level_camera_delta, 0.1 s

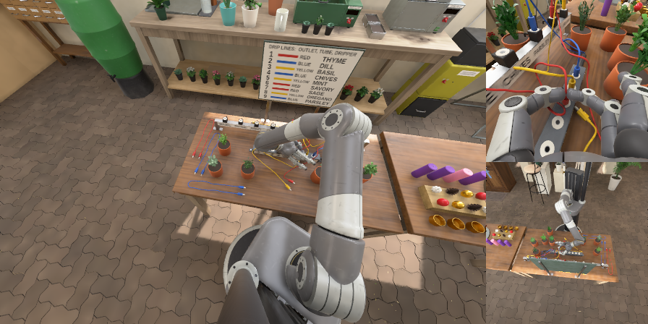R 344 784 514, 87 48 12, 14 -1 -99, 0, tips 0 -15 158, 30 99 174, 0 9 160, -30 99 175. Base. Head 35 61. Camera 859, 0 87 49, 100 0 0

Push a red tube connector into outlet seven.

R498507499500500500499t500515490i500497501m500476483r500499500 B500500500
